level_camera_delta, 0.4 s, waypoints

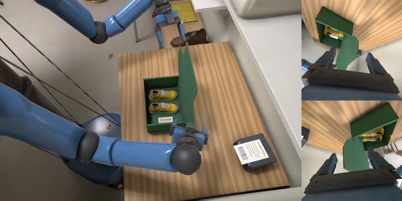R 112 669 249, 19 73 66, -96 1 27, 94. L 72 634 641, 27 73 -62, 91 0 41, 94. Base. Camera 868, -4 88 48, 100 4 0

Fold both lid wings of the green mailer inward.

R501499500499500500483 L504508493500500500486 B500500500
